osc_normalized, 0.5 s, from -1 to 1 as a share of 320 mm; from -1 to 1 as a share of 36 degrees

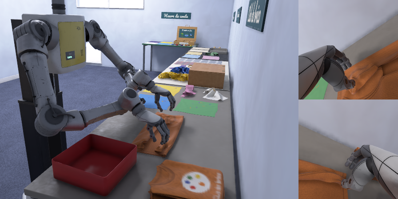R 642 -153 68, 27 0 -96, 91 -31 26, 40, tips 14 23 134, 25 79 136, 6 79 135, -11 79 131. L 588 182 83, 26 0 -97, -96 -9 -26, 39, tips 14 -23 134, 24 -78 135, 7 -79 135, -11 -79 132. Base. Camera 867 -1084 586, -27 90 -33, 95 30 3

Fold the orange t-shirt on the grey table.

[-0.002, 0.004, 0.020, -0.022, 0.097, 0.062, 0.23, 0.000, 0.000, 0.000, 0.000, 0.000, 0.000, 0.000, 0.000, 0.000, 0.000, 0.000, 0.000, -0.001, -0.005, 0.019, -0.003, 0.076, -0.001, 0.24, 0.000, 0.000, 0.000, 0.000, 0.000, 0.000, 0.000, 0.000, 0.000, 0.000, 0.000, 0.000, 0.000, 0.000, 0.000]
